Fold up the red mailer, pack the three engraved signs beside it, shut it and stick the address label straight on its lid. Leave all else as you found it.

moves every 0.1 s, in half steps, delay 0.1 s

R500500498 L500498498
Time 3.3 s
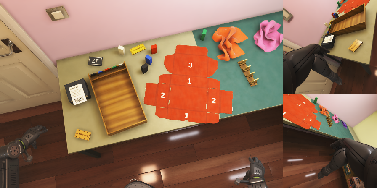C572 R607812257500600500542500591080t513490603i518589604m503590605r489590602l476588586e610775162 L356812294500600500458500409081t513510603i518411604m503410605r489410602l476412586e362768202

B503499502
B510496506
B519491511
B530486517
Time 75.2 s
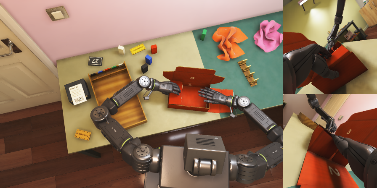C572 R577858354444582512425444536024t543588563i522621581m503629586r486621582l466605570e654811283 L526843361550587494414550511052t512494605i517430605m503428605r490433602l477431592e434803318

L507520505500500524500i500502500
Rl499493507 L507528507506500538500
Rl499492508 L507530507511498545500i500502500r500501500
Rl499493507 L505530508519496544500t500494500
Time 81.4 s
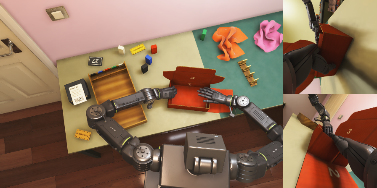C572 R576857354444582510425445537025t547587563i522621581m503629586r486621582l466603572e654811283 L523852367520581555402511519013t514471603i518445606m504446605r490448601l477449592e429794317

Rt499500500 L498532498t500484494i500514495m500507497r501502499
Rt501500501 L498538496t500486495i500512496m500506498r500501500
L500538498501500508500t501488496i500511497m500505498
L500530498502498516500i500510497m501504499r499500500
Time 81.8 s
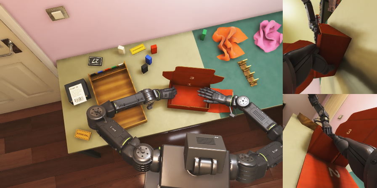C572 R576857354444582510425445537024t545588562i522621581m503629586r486621582l466603572e654811283 L523854366520581555403511519014t512472603i517445605m502447605r490448601l477449592e430796316

L500524500502498522500i500509498
L500522500504498524500t504488497m501503499
L500518500506498520500t504489497i501507498
hold
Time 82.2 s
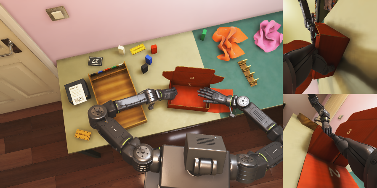C572 R576857354444582510425445537025t547587562i522621581m503629586r486621582l466603572e654811283 L523855366512583555402502518014t510473603i517446605m503447605r489448601l477449592e431797318

Lt504489497m500502499
hold
hold
Rl500501500 L496502500500500496500t504485495i500509497m500503499
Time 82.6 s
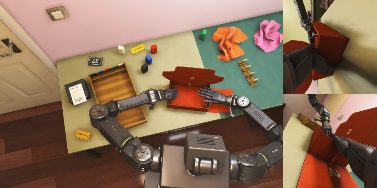C572 R576857354444582510425445537025t547587562i522621581m503629586r486621582l466603572e654811283 L523855366508582557402497518014t510474603i518446605m503448604r489448601l477449592e432798318

L494502501499498492500t506473488i499516494m500506498r501502500
L492500501497496488500t508463479i499522491m501510496r501504499
Rl500501499 L492496499497496488500i499522490
L494496499499498490500t507464479i499523490m501512495r500504499l500502500
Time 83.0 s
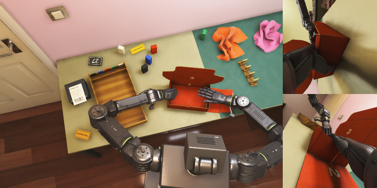C572 R576857354444582510425445537025t547587562i522621581m503629586r486621582l467604570e654811283 L523855366510583556401500517011t511471603i517447605m503448604r490449601l477449592e431797318

hold
Rl499499501
Li497523489r500505498
L498498498
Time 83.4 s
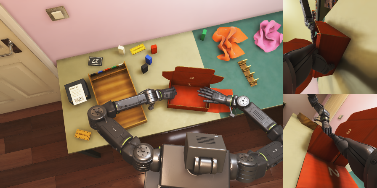C572 R576857354444582510425445537025t547587562i522621581m503629586r486621582l467605569e654811283 L522854366512583555401504515009t511470603i519448605m505449605r490450601l477451592e430797317

Rl500499501
hold
Rt500500501l500498502
Rl500498502
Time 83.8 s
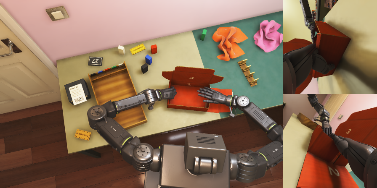C572 R576857354444582510425445537025t548587562i522621581m503629586r486621582l466603572e654811283 L522854366512583555401504515009t511470603i519449605m505449604r489450601l477451592e430797316

hold
Rt501499501l500499501 L500506498t505470484i497518492m499509496r501503499
Rt499500501l500499501 L500518498t504474487i497516493m499508496
L500530498t504477490i498514494m499507497r501502499
Rt499500500l500501500 L500540498t504479491i501512495r500502500
Rt501500500l500501499 L498542498t505480492i501511496m500504498r500501500
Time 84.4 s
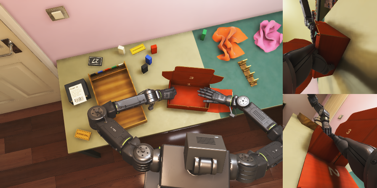C572 R576857354444582510425445537025t547587563i522621581m503629586r486621582l466602573e654811283 L522855366512583555401504515010t510471603i516449605m503449604r490450601l477451592e430798317

Rt500499500l500501499 L498538500t505481493i500510497
Rt501500500 L496534500t506481493i500509497m501503499r500501500
Rt500501500 L496530500i500508497
Rt499501500 Lt506482494
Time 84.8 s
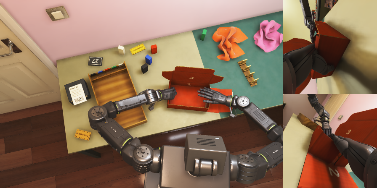C572 R576857354444582510425445537025t546587563i522621581m503629586r486621582l467603572e654811283 L522855366511584554401504515010t508473603i517450604m503450604r490451601l477451592e431798317

Rt499500500l500501499
Rt501500500 Lt506483494m500502499
Rt501500500l500500499
Rl499500499
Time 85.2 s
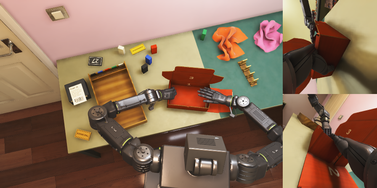C572 R576857354444582511425445537025t546587563i522621581m503629586r486621582l467604571e654811283 L522855366511584553401504515010t508473603i517450604m504450604r490451602l477451592e431798317

Rl499500498 Lt506483495i500507498
Rt501499500l500499500
Rt500499500l500500501 L498502502500500500500t507479492i500509497m500504499r500502500
Rt500499500 L496508500502502500500t509467483i499516493m500507497r500503499
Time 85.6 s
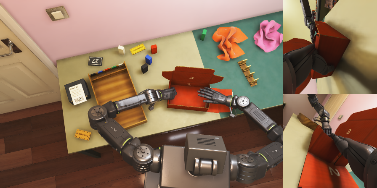C572 R576857354444582510425445537025t547587562i522621581m503629586r486621582l466603570e654811283 L522855366512584553401504515010t508473603i517450605m503450604r490451602l477451592e431798317

Rt501499500l500500501 L494512501506504497500t510463478i499520490m501509496r500505498
Rt504499500 L494508499t509462478i500521490m501510496l500501500
Rt501500501l500499501 L494502497t509463478
Rt503499501 L494502497
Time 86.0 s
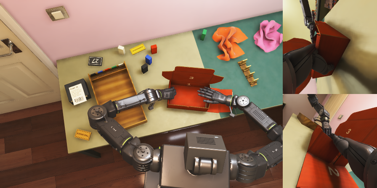C572 R576857354444582510425445537025t547587562i522621581m503629586r486621582l466604571e654811283 L522855366511584553401504515007t509471603i517451604m504451604r489452601l477451592e431797317

Rt499500501l500499501 Lm500510495
Rt498500501 Lr501505498
hold
R498502498t498501500
hold
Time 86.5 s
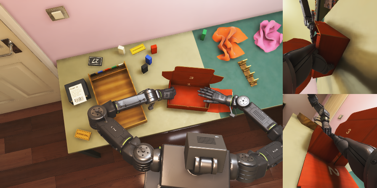C572 R576857354444582510425445537025t547587563i522621581m503629586r486621582l466603571e654811283 L522855366511584553401503515006t510470603i516451604m504451604r490452602l477452592e430797317

hold
L496508498t506469483i500517492m500508496r500504499
L496520498t505473487i500515494m500507497r500503499
Rt500500501 L496532498t505476489i500513495m500506497
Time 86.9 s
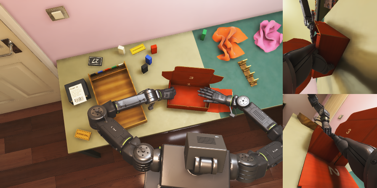C572 R576857354444582510425445537024t547588562i522621581m503629586r486621582l466603571e654811283 L522855366511584553401503515006t509470603i517451605m504451604r489452602l477452592e430797317

L496538498502504496500t504478491i500511495m500505497
Rt498500501 L494538499t506479492i500510496m500504498r501502499
L494536499t506480492i500509496
Rt500499500l501499500 L494532499t507480493i500508497m500503499
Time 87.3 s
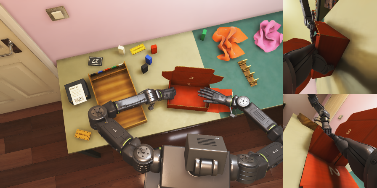C572 R576857354444582510425445537024t545588563i522621581m503629586r486621582l466603572e654811283 L522855366511584553401504515007t508472603i517452604m503452604r490452601l477452592e431797317

Lt506481493r500501500
Rt502499500 Li500507497m500502499
Rl500501500 Lt506482493
Rt503499500l499501500 Lt507482494
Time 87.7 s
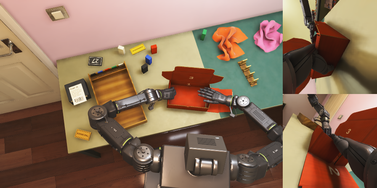C572 R576857354444582510425445537024t544588562i522621581m503629586r486621582l467602572e654811284 L522855366511585552401504515007t508472603i518452604m503452604r490452602l477452592e431797317

hold
hold
Rt503499501 L492522499t508472487i499512495m501505498r500503499
L490516499508502495500t510462478i499518491m501509496r500504498
Rt501499501 L490508497t510462477i499519491
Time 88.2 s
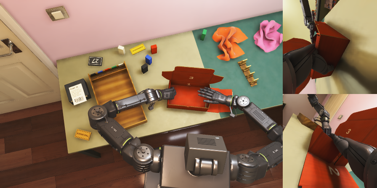C572 R576857354444582510425445537025t546587562i522621581m503629586r486621582l466603571e654811284 L522855366511585552401504515007t508472603i517452604m503452604r490453602l477452592e431797317

Rt501499500 L490502497t510462476i499519490m500509495l500502500
L491500495i499519490
Rt501500500 L491502495508504495500t510463477l501502499
Rt503499500 Ll501503499
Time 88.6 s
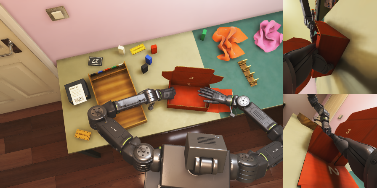C572 R576857354444582510425445537025t547587562i522621581m503629586r486621582l467603571e654811283 L521855366510584553401503514004t509469603i519453604m503453604r489453601l477452592e430797316

Rt501499500 L498502496m501509496
Rt499500501 Ll500502500
Rt500500501
Rt499500501l500499501
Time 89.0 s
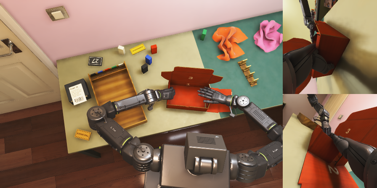C572 R576857354444582510425445537025t548587562i522621581m503629586r486621582l467603571e654811283 L521855366510584554401503514004t510469603i518453604m503453604r489453601l477453592e430797316

Rt497500501
hold
Rt498500501
Rt498501500
L498510496t506468482i498516492m500507496r501503499
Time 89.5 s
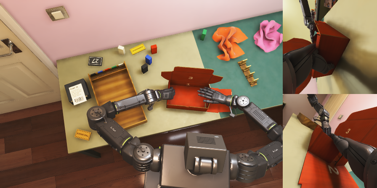C572 R576857354444582510425445537025t546587563i522621581m503629586r486621582l467603572e654811283 L521855366510584554401503514004t510469603i518453604m504453604r489453601l477453592e430797316

Rt498501500 L498520496t505472486i498513494m500506497r501502499
L498532496t504475488i498512495m500505497r500502500
Rt500500501l500500499 L498538496t504477490i498510496m501504498r500501500
Lt506478491i500509496
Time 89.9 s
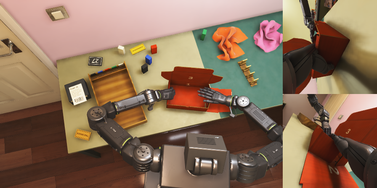C572 R576857354444582510425445537024t545588562i522621581m503629586r486621582l467603572e654811283 L521855366510584554401503514004t508471603i517454604m503454604r490453601l477453592e430798316

Rt501499500 Lt507479492i499507497m500503499r500501500
Rl500500501 L496532498t507479492m500502499
Rl500501500 L496530498t507480492
Lt507480493i500506498r500501500
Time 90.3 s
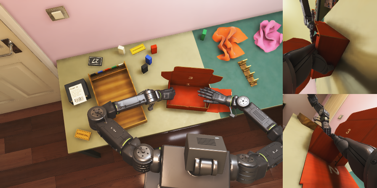C572 R576857354444582510425445537024t545588562i522621581m503629586r486621582l466603571e654811283 L521856365510585552401503514005t507472603i517455604m503454604r490454602l477454592e430797316

Rt502499501
Rt503499501 Lt507481493
Lr500502499
Rt500499500 Lm500501500
Rt498500500l500499501
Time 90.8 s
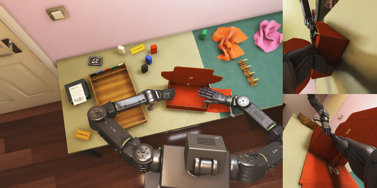C572 R576857354444582510425445537025t548587563i522621581m503629586r486621582l467604571e654811283 L521856365510585552401504514005t507472603i517455604m504454603r490454602l477454592e430797316

Lt507482495i500504498r500501500
L494528501t507485496i501503499m500500499
Rt500500501 Lt506487496i501502499m500499500
L494528501t506488496i500501499
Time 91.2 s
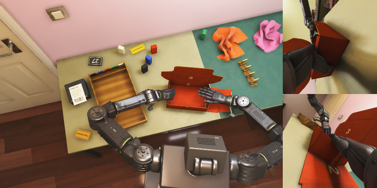C572 R576857354444582510425445537025t545587562i522621581m503629586r486621582l467603572e654811284 L521856365510585552401504514005t507473604i517455604m504454604r489454602l477454592e430797316

Rt499500500 Lt506488497
Rt497500500 Lt506489497
Rt498500500 L494528501t506489498i500501500
Rt500500501 L494528501t505490498
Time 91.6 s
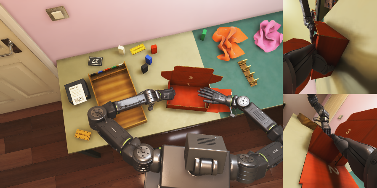C572 R576857354444582510425445537024t544588562i522621581m503629586r486621582l467603572e654811283 L521856365510584552401503514007t508473604i517454604m504453604r489455602l477454592e430798316

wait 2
Rt499500500 L494528501
Rt497500500
R498496500t497501500 L494526499t502495499i501500500
R498484500t498501500 L494524499t500499500i500499500
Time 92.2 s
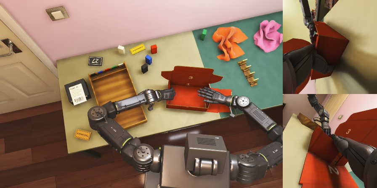C572 R576857354444582510425445537024t542588562i522621581m503629586r486621582l467603572e654811283 L521856365511585552401504514007t509474604i517455604m504453604r489455602l477455592e430798316

R504460498499498494500 L494520499t500501500m500499500r500499500l500499500
R516426494500494484500t501499500 L494516499t500501500i499498500m500498500r500498500l500498500
R533404489501490474500t504499500 L494508499t501501499i500497500m500497500r500496500l500497500
R555398484501488470500t505499500 L494500499t501502499i500496500m500496500r500496500l500496500
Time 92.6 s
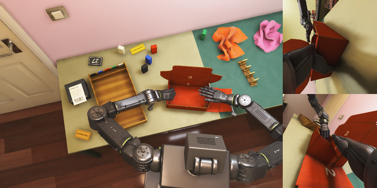C572 R578850353448585509422448536024t542589562i522621581m503629586r486621582l467603572e656807283 L521856365511585552401504515011t508476605i517453604m504452604r489454602l477453592e430798316

R573408483501486468500 L494496499t502508500i500489501m500490501r500488500l499488500
R589422481501486468500 L496496498t503506500i500489501m500490501r500488501l500490500
R600434480501486468500t501499500 Ll500491500
R606440479501486468500 Lt502500501l500494500
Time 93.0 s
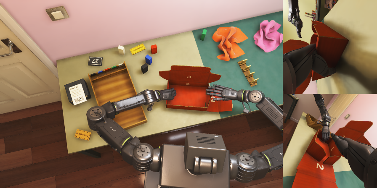C572 R590836351463593507412463529024t546588562i522621581m503629586r486621582l467603572e662794280 L521856365512583554401504515027t511482604i517442605m504442605r489442602l477442592e429797315

R591454481501488474500t501500500e515454472 Ll500496500
R557470488500492482500e509470485 Lt501499500i501499500
hold
Rt499500500
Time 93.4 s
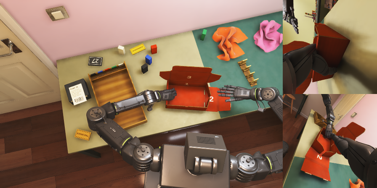C572 R604829348476597506406475524025t548587562i522621581m503629586r486621582l467603572e665786275 L521855365512583555401504515029t512482605i518440605m504440605r489440602l477438592e429798315

hold
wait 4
R498502498
hold
hold
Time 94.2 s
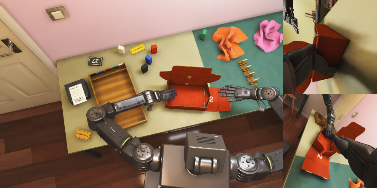C572 R604829348477597505406476524025t547587562i522621581m503629586r486621582l467603572e665786275 L521855365512583555401504515029t512481604i518440605m504440605r489440602l477438592e429798315

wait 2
Rt503499501i500498502
Rt516484510i499492509m500495505r500498502
Rt518460525i497481516m500485512r501491509l502498503
Rt499437537i496474519m500472517r502484514l504494507
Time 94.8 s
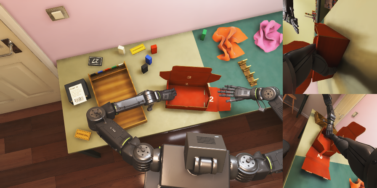C572 R604829348477597505406476524027t552584565i522618584m503628587r486621582l467603572e665786275 L521855365512583555401504515029t512481604i518440605m504440605r489440602l477438592e429798315

Rt463425532i497481512m500471513r503479514l507489511
Rt451439517i498486507m500480507r503478512l508488510
Rt465464503m500488502r502485507
Rt484484498m500494501l503496503
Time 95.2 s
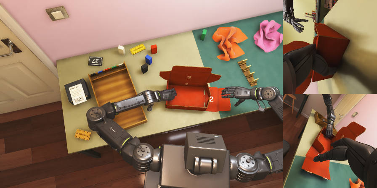C572 R604829348477597505406476524075t532505606i518591603m504596604r489598599l474593582e665786275 L521855365512583555401504515029t512481604i518440605m504440605r489440602l477438592e429798315

Rt493494498r500497501l501498502
R500504502500500502500t495507500i500495500m500493500r500493500l501495503 L500484500492498501500t500506500i500494500m500493500r500493500l500494500
R505512506503498506500t497513501i500490500m500488500r500488500l501491505 L500458504480496502500t500512500i500488500m500488500r500488500l500488500
R509522509503496510500i500490500m500488500r500488500l501492504 L500432504466496505500t500516500i500484500m500484500r500484500l501487499
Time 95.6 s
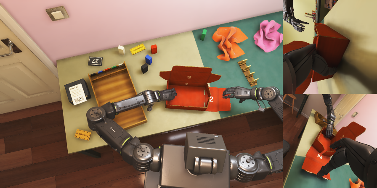C572 R604829348477597505406476524080t514491603i517585605m504588605r490589602l476587586e665786275 L521855365512583554401504515031t512483604i518439605m504439605r489438603l477436592e429797315

R511528509503496512500i500493499m500488500r500488500l500493503 L500416504458494506500
R511530509503494512500t500503499i500498499m500495500r500495500l500492502 L506412501455494509500
R511530509503494512500t500503498i500496500m500495500r500495500l500497501 L512412501454494507500l500499500
R511530509503494510500t500501499i500496500l500497501 L528426497455494509500
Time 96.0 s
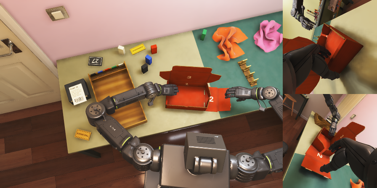C572 R606833350471595506407470521057t513504605i517575605m504574605r490574602l477576591e664788276 L521844366508593536401504511062t512498604i518423605m503423605r489423603l478424591e430790319

R509530509503494510500t500503500 L550446495454494507500l499498500
R507530507503494512500t500508500i500496500m500497500 L571470491459494508500
R505532506501494512500t500502500i500499500m500499500l500499500 L589488487464496506500e585494564
R504532504501496512500 L589514485474496505500
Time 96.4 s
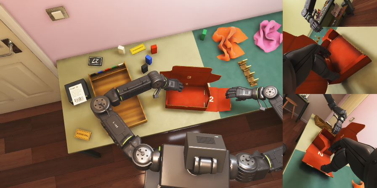C572 R607838352465593506408464517050t513508605i517570605m504571605r490572602l477574592e663791278 L527834364503599512400502507063t512499604i518423605m503423605r489422603l477422591e438786327

R502534504503496512500 L575552484
R500532502503496512500 L551586487494498501500
R498532500503494510500 L527612491
R496532498503494508500 L510610495
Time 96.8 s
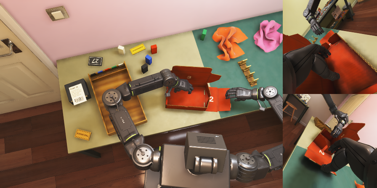C572 R608844353458590507411457514049t513508604i517570605m504570605r490572602l477573592e662795280 L540840362500600500400500505063t512499604i518423605m503423605r489422603l477423591e450789335

R496534498503496506500 L500588498
R494536499 L498560498e510526497
R496536498500498502500 L498542498
R496528498 L498530498
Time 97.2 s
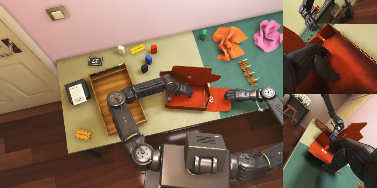C572 R607849353454589506412454511049t513508604i517570605m504570605r490572602l477573592e660799281 L541856362500600500400500505063t512499604i518423605m503423605r489422603l477423591e453797334

R496518498 Lm500499501
L496522498
Lt501499501
Li499499501m500498502
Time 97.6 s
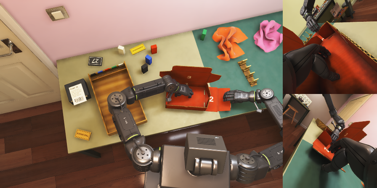C572 R607853353453588506412453511049t513508604i517570605m504570605r490572602l477573592e659801282 L542857362501600501400501505064t512500604i518423605m504424604r489422603l477423591e453797334

hold
Lt501498501m499497502
Lm499496501
R500500504
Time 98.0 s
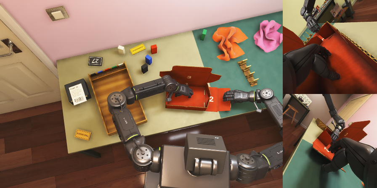C572 R607853353454588506412453511049t513508604i517570605m504570605r490572602l477573592e659801282 L542857362501600501400501505063t512499605i518423606m503424605r489422603l477423591e453797334

Lt501500500i499498500m500497501
R500498504 Lt501495500i500501500m500500501
Lt501491500i500503500m500501500
R498498502
Lt501492501
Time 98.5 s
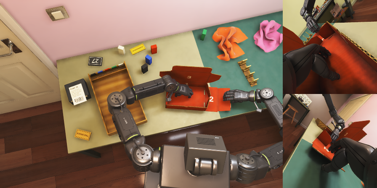C572 R607853353454588506412453511049t513508604i517570605m504570605r490572602l477573592e659801283 L542857362501600501400501505063t512499604i518423606m503424605r489422603l477422591e453797334

Lt501493501m500500501
R494500501 Lt500496501i500502500
R476500502500500502500 Li500501500
R452500505500500504500e495504511 Lt500497500
R432500507501500506500 Lm500499501
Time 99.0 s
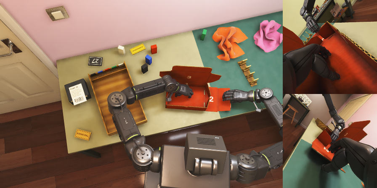C572 R605853353453588506413453511049t513508604i517570605m504570605r490572602l477573592e658801283 L542857362501600501400501505063t512500605i518424605m504424605r489422603l477422591e453797334

R426496507501500506500
R436472506 Lt500497500
R446442505 Li499500500
R448418505500500498500
